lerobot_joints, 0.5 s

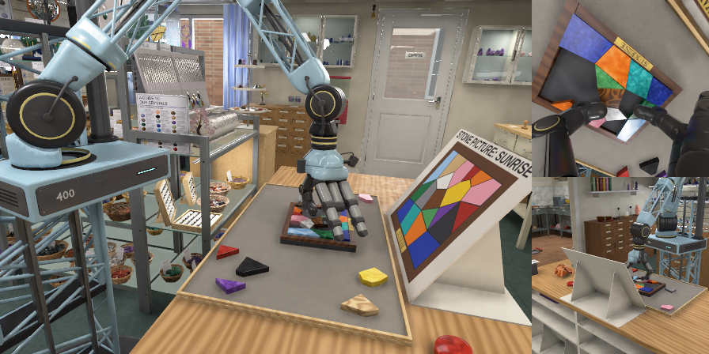R joints -59 37 -34 113 30 37 47, 576 314 48, 4 -3 -100, 77 -64 5, 40, tips 0 -32 158, 30 125 157, 0 31 160, -30 125 157. Torso joints 527. Camera 797 -408 383, -44 85 -30, 88 47 4
{"j1.pos": -59.2, "j2.pos": 37.5, "j3.pos": -33.9, "j4.pos": 113.5, "j5.pos": 29.6, "j6.pos": 36.7, "j7.pos": 46.6, "grip.pos": 26, "thumb_x.pos": 0.0, "thumb_y.pos": -32.3, "thumb_z.pos": 157.5, "index_x.pos": 30.3, "index_y.pos": 124.7, "index_z.pos": 157.0, "middle_x.pos": 0.0, "middle_y.pos": 30.6, "middle_z.pos": 160.1, "ring_x.pos": -30.3, "ring_y.pos": 124.8, "ring_z.pos": 156.6, "t1.pos": 526.6}

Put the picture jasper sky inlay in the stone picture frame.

{"j1.pos": -47.5, "j2.pos": 37.5, "j3.pos": -33.6, "j4.pos": 111.4, "j5.pos": 29.5, "j6.pos": 38.4, "j7.pos": 34.2, "grip.pos": 26, "thumb_x.pos": 0.0, "thumb_y.pos": -31.9, "thumb_z.pos": 157.6, "index_x.pos": 30.3, "index_y.pos": 124.8, "index_z.pos": 156.7, "middle_x.pos": 0.0, "middle_y.pos": 30.8, "middle_z.pos": 160.0, "ring_x.pos": -30.3, "ring_y.pos": 124.2, "ring_z.pos": 156.7, "t1.pos": 526.6}
